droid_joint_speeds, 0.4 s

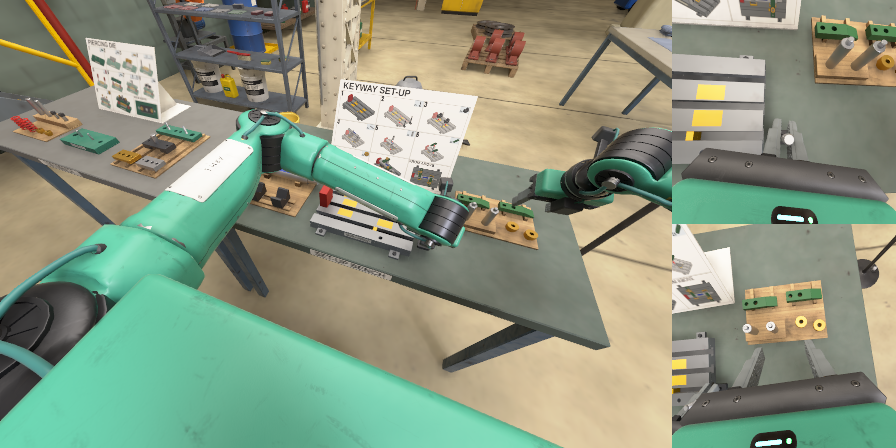R joints 101 55 -100 111 -108 70 57, 639 -264 172, 47 3 -88, 7 -100 0, 60. L joints 86 12 -101 107 -132 81 94, 562 -71 65, 56 -9 -83, -15 -99 0, 9. Torso joints 636. Base. Camera 127 26 561, 59 23 -78, 36 -93 0

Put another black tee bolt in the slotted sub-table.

[0.00, 0.00, 0.00, 0.00, 0.00, 0.00, 0.00, 0.46, -0.02, 0.04, -0.03, 0.02, -0.05, 0.00, 0.02, 1.00, 0.000, 0.000, 0.000, 0.000]
